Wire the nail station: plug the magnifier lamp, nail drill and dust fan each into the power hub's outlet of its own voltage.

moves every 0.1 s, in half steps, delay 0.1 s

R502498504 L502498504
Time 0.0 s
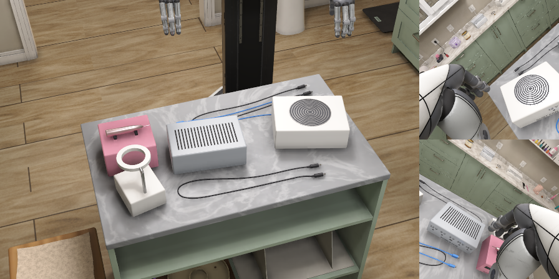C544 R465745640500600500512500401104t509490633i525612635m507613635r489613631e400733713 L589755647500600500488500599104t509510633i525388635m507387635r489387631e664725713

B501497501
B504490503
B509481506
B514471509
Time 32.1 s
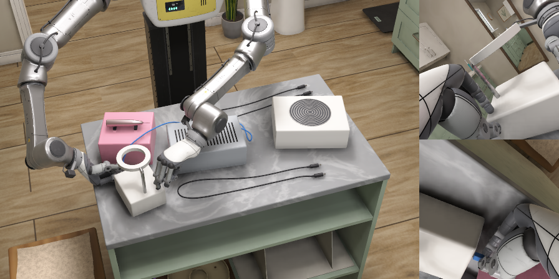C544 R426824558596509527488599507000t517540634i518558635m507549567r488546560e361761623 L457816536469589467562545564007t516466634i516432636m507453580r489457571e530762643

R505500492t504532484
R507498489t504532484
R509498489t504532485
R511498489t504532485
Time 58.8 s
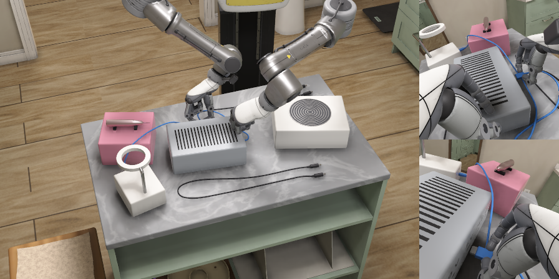C544 R483825610504594467402498482004t517537622i519564624m507548567r489547560e443725644 L516809589496594535596494527007t516466634i517433635m507453580r489457572e591749648

hold
R500498502
hold
L504496504
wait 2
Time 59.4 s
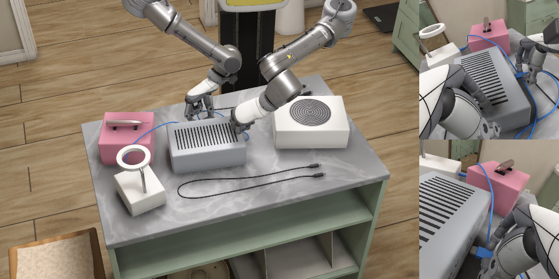C544 R482825610504594467402498482004t517536622i519564624m507548567r489547560e443725644 L516808589496594535596494527007t516466634i517433635m507453580r489457572e591749648

hold
R502498502500502500500 L500500506
R502498502500504500500t503510497 L500504504
R502498500502506500500t503510497 L502506504
R504498500502508502500t503510496 L502506504
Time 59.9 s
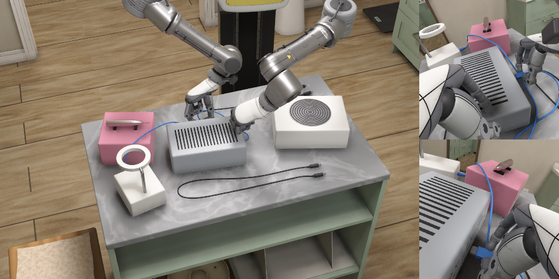C544 R482825610503594467401498484004t517536622i519564624m507548567r489547560e443725644 L516809589496594534596494527006t516466634i517434635m507453580r489457572e591750648

R504498500502508502500t503510496 L504506504
Rt503510496 Li500498501
R502498500500502500500t503510497 Li499497501
Rt503510497
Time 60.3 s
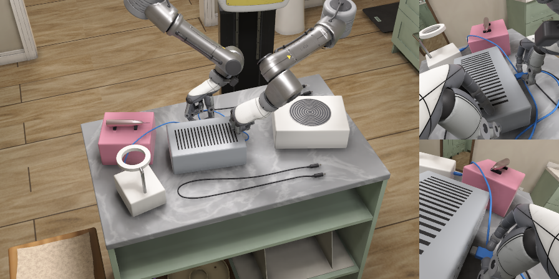C544 R483825610501595468401497488004t517536622i519564624m507548567r489547560e444726644 L516809589496594534596495527006t516466634i517434635m507453580r489457572e591750648

Rt503510497 Li499497501
Rt503510496 Li499496501
Rt503510496
R500498500t503510497
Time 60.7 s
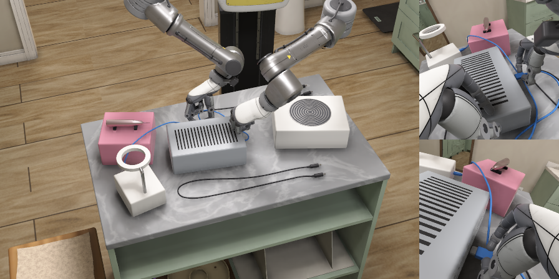C544 R483825610501595468401497488004t517536622i519564624m507548567r489547560e444726644 L516809589496594534596495527006t516466634i517434635m507453580r489457572e591750648

R502500496t503510497 Li499495501
R502500494t503510497
R503498494t503510497
R502498494t503510497 Li499495502
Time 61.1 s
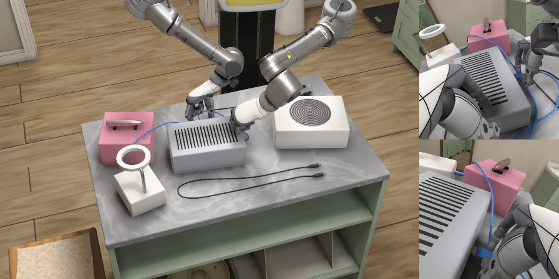C544 R483825609501595468401497488004t517536622i519564624m507548567r489547560e444726644 L516809589496594534596495527006t516466634i517434635m507453580r489457572e591750648

R503498494t503510497
Rt504513496i502487494 Li499494502
R502498496t504515495i503485493 L502508504
Rt504517493i503483491 Li498494501
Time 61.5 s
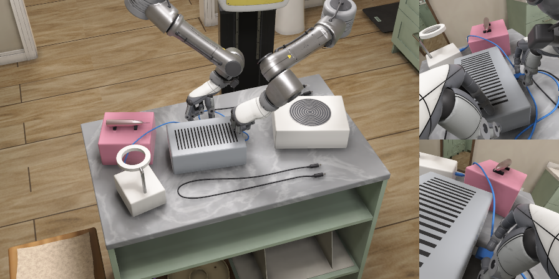C544 R483825608501595468401497488003t517537622i519564624m507548567r489547560e445726644 L516809589496594534596495527006t516466634i517434636m507453580r489457572e591750648

Rt504519492i503481489
Rt502522491i504478487
R502500496t502523491 Li498493501
R505500490t502522491
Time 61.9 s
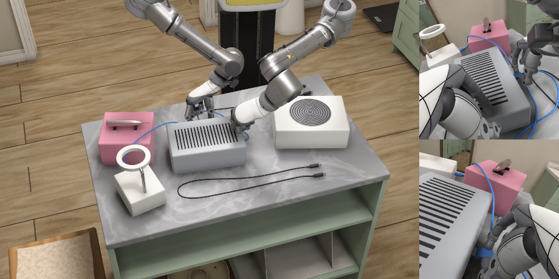C544 R483825608501595468401497488003t518537621i522564624m507548567r489547560e444726644 L516809589496594534596495527006t516466634i517434636m507453580r489457572e591750648

R505500488t502522491
R505498484t502522491 Li498492501
R505500482t502522491
Rt502523491
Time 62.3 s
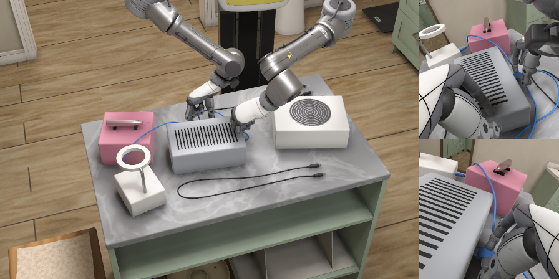C544 R483824607501595468401497488003t517537622i520564623m507548567r489547560e445726644 L516809589496594534596495527007t516466634i517433635m507453580r489457572e591750648

Rt502523491
Rt502523491
Rt502523491
Rt502523491
R503500490498500502500t502522491
R503502490494500504500t502522491
R503502490493500507500t502523491
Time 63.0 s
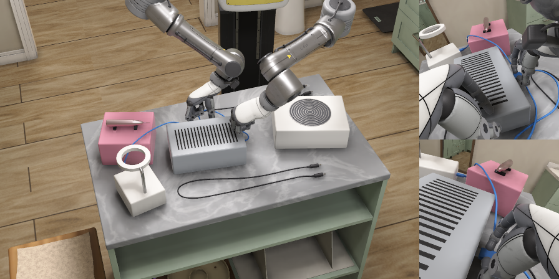C544 R483824607500595468401496489003t517537622i520564623m507548567r489547560e446727643 L516809589496594534596494527007t516466634i517433635m507453581r489457572e590750648

R503502490493500507500t502523491
R505502490493500509500t502523491
R503502490493500509500t502523491e529504492
R503502490493500507500t502522491 Li498492502
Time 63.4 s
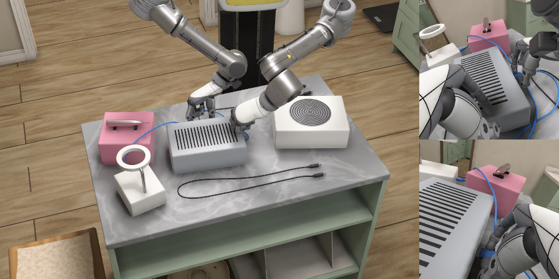C544 R483825606496593464401492489003t517537622i520564623m507548567r489547560e448727642 L516809589496594534596494527007t516466634i517433635m507453581r489457572e590750648

Rt502523491
Rt502523490
Rt502523490
Rt502522490
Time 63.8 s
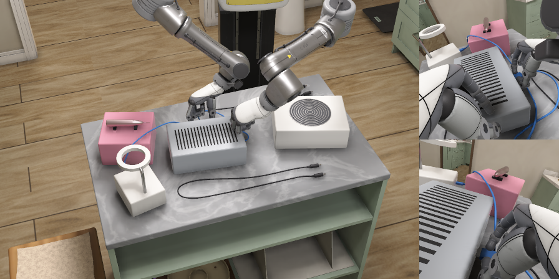C544 R483825606494592461401489489003t517537622i520564623m507548567r489547560e451727642 L516809589496594534596495527007t516466634i517433636m507453580r489457572e590750648

Rt502522491
Rt502522491
Rt502522491
R503500490500500496500t502523491
R503500490499500492500t502523491
R501500490499500490500t502522491 Li498491501
R501500492499500490500t502522490
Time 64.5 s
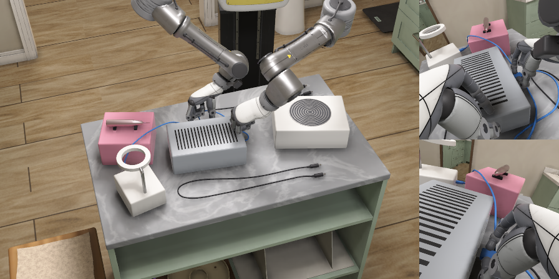C544 R483825606496592461401492490003t517537622i520564623m507548567r489547560e449727642 L516809589496594534596495527007t516466634i516433636m507453580r489457572e590750648

R501500492501500488500t502522491
R501502492501500488500t502522491
R501502492501500488500t502522491
R502500494501500490500t502522491
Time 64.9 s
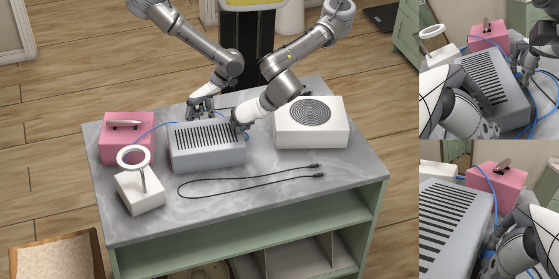C544 R483825606504592461401501490003t517537622i520564623m507548567r489547560e444726644 L516809589496594534596495527007t516466634i517433635m507453580r489457572e591750648

R503500494499500490500t502522491
R503502494499502492500t502522491
R503502494500500494500t502522491
Rt502522491
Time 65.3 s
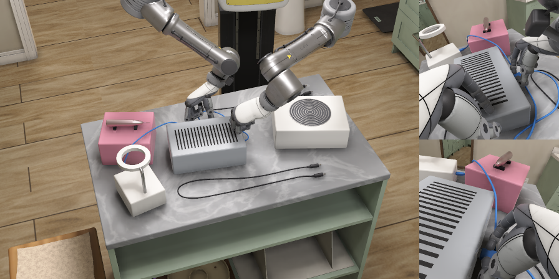C544 R483825606509592461401506491003t517537622i520564623m507548567r489547560e441726645 L516809589496594534596494527007t516466634i517433635m507453580r489457572e591750648

R503500494t502522491
Rt502522491
Rt502522491
Rt502522491 Li498490502
R503500494500500502500t502522491
R503500494498502506500t502522491
R505500494497502508500t502522491
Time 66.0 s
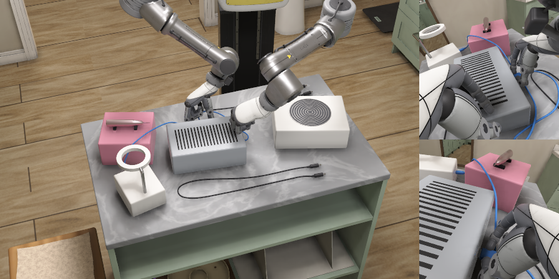C544 R483825606510592461401506491003t517537622i520563623m507548567r489547560e442726645 L516809589496594534596494527007t516466634i517433635m507453580r489457572e591750648

R505500494497502510500t502522491
R505500494497502510500t502522491
R505502494497502510500t502522491
R505502490497500508500t502522491
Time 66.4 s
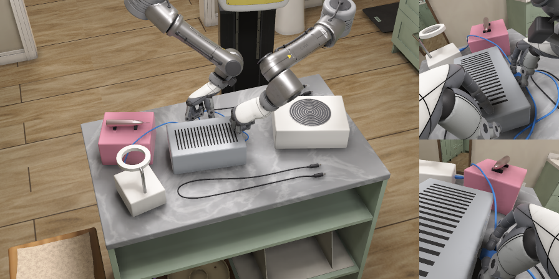C544 R483825606503591459400500492003t517537622i520564623m507548567r489547560e445727643 L516809589496594534596494527007t516466634i517433635m507453580r489457572e591750648

Rt502522491
R505500490498500502500t502522491
Rt502522491
R503500492t502522491
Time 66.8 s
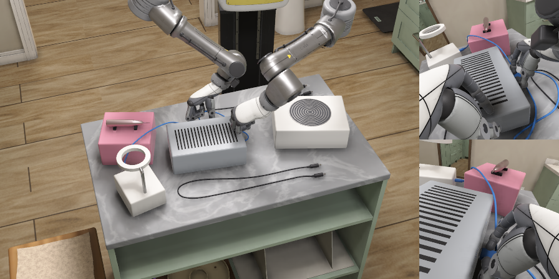C544 R483825605500591458400496492003t517537622i520564623m507548567r489547560e448728643 L516809589496594534596494527007t516466634i517433635m507453580r489457572e591750648

Rt502522491
R503500492t502522491
R503500490t502522491
R505500488t502522491
Rt502522491
Rt502522491
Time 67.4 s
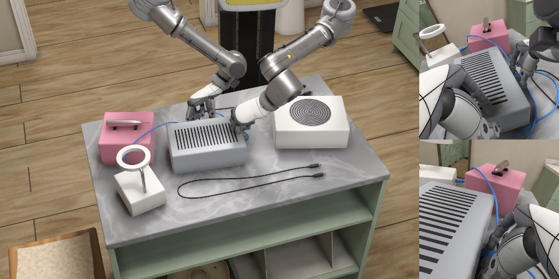C544 R484825605500591458400496492003t517537622i520564623m507548567r489547560e448728642 L516809589496594534596494527007t516466634i517433635m507453580r489457572e591750648

Rt502522491 Li498490502
Rt502522491
R503500494t502522491
R502500496t502522491
R502500500t502522491
R500500502t502522491
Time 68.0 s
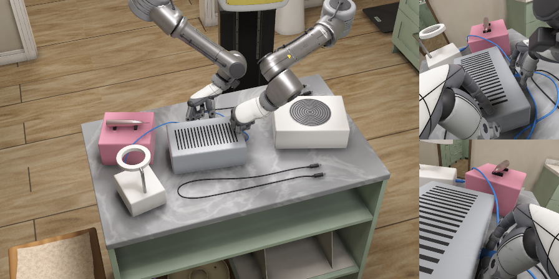C544 R483825605500591458400496492003t517537622i520564623m507548567r489547560e448728642 L516809589496594534596494527007t516466634i517433636m507453580r489457572e591750648

R500500504t502522491 Li498489502
Rt502522491 L502508502500498498500
Rt502522491
Rt502522490i503478487
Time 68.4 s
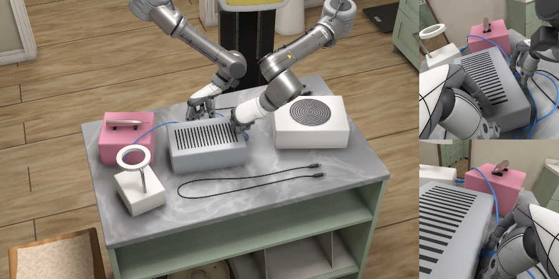C544 R483825605500591458400496492003t517537622i520564623m507548567r489547560e447727643 L516809589496594534596494527007t516466634i517433636m507453580r489457572e591750648

Rt502522490 L502508504
Rt502522490 Li497489501
Rt502523491
Rt502523491
Rt502523491
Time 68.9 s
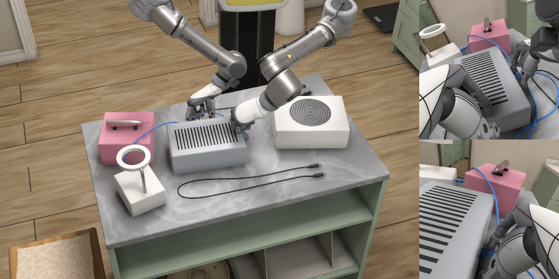C544 R483825605500591458400496492003t517537622i519564623m507548567r489547560e447727643 L516809589496594534596494527007t516466634i516432635m507453580r489457572e591750648

Rt502523490
Rt502523490
Rt502523490
Rt502523490
Rt502523490
Rt502521491i504479488m500500501r500499501
R502498500t501513495i502488493m500499504r500498504
Rt500500499i500501499m500498508r500497508
Rt499494500i499507500m500499507r500500508 Li498490502
Rt499493501i499507501m499500507r500499506
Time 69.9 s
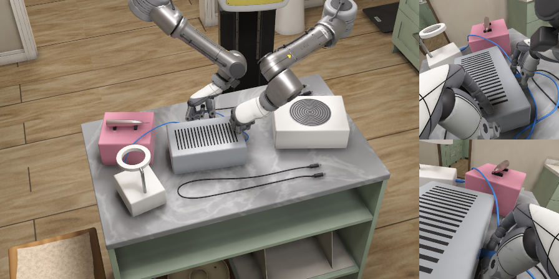C544 R484825605500591458400496492004t517536622i519565623m507547573r489544566e447727643 L516809589496594534596494527007t516466634i516432635m507453580r489457572e591750648

Rt499494501i499506501m499500506r500499504
Rt500498500i500502500
Rm500500502
R500496502t500501500i500499500
R501486508
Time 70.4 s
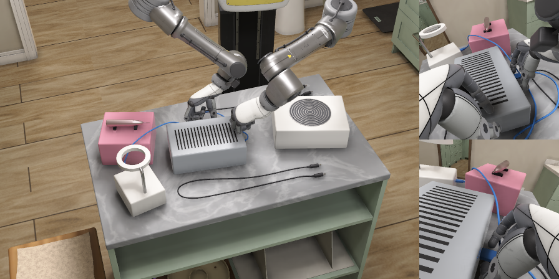C544 R484825605500591458400496492013t516530622i518572623m506547580r489543571e448727643 L516809589496594534596494527007t516466634i517432636m507453580r489457572e591750648

R499468514 L502504504
R500446520 L502494502i497491502
R502430520 L500478500
R501422512 L500456498e482472497
